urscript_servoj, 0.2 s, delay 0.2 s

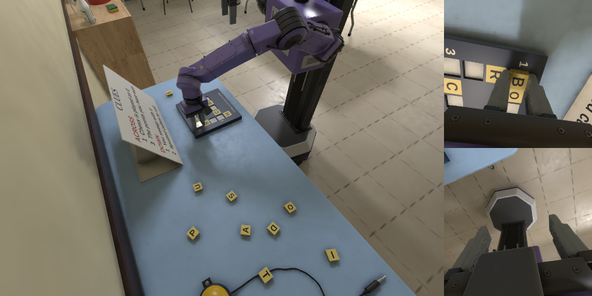R joints 151 42 69 117 -5 -112 104, 339 -119 247, 0 0 -100, 0 -100 0, 94. L joints 126 17 19 67 -7 -76 -48, 623 275 36, 0 0 -100, 99 16 0, 27. Torso joints 547. Base. Camera 697 889 673, -16 -58 -80, -94 33 -5
servoj([2.6397, 0.7320, 1.2002, 2.0476, -0.0844, -1.9551, 1.8133]) # right
rq_move(0) # right
servoj([2.2020, 0.2937, 0.3304, 1.1702, -0.1171, -1.3251, -0.8408]) # left
rq_move(182) # left
set_torso([0.547])
set_base([0.000, 0.000, 0.0000])

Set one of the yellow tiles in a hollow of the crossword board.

servoj([2.1976, 0.2936, 0.3301, 1.1691, -0.1185, -1.3208, -0.8431]) # left
rq_move(147) # left
